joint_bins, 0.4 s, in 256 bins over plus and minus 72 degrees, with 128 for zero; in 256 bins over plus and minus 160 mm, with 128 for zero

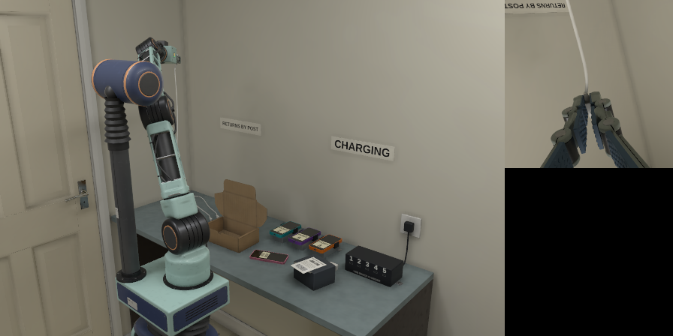R joints -85 21 -36 49 -22 41 33, 459 561 822, 82 54 -18, -55 84 0, 7. Torso joints 451. Base. Camera -721 -988 938, 69 66 -29, 69 -73 -1

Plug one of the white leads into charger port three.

128 128 128 128 128 128 128 1 128 128 128 128
